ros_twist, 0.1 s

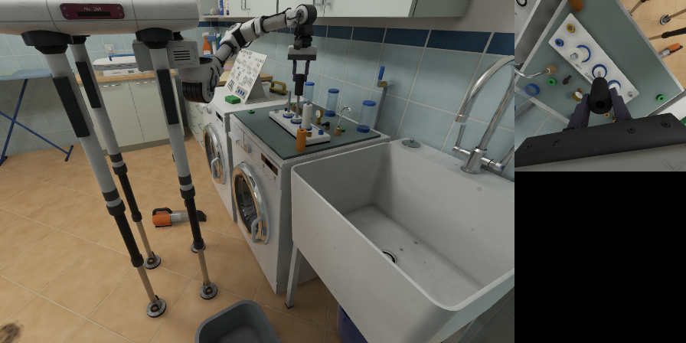R 646 -93 1086, 0 2 -100, -86 52 1, 35. Base. Camera 78 -1023 1307, 31 78 -53, 93 -38 -1

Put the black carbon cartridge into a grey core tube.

twist: {linear: {x: 0.000, y: 0.002, z: -0.023}, angular: {x: 0.00, y: 0.00, z: 0.00}}
gripper: {position: 0.000}
cmd_vel: {linear: {x: 0.000, y: 0.000}, angular: {z: 0.00}}
